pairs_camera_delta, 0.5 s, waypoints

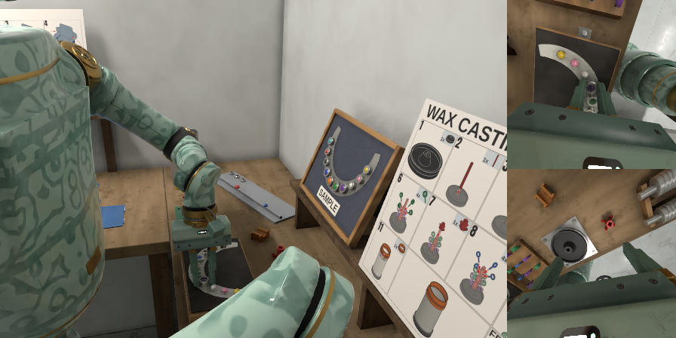R 32 299 401, -1 92 39, -6 39 -92, 110. L -100 218 816, 3 97 22, -97 8 -23, 21. Base. Camera 1394, 1 -92 -39

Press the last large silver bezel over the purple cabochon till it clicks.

R: position x=+0 y=-1 z=+1 rotation rx=+0.0 ry=+0.0 rz=+0.0 | L: position x=+0 y=+7 z=+2 rotation rx=+0.4 ry=+0.0 rz=+0.0 grip=-21 | base forward=+0 left=+0 turn_left=+0.0
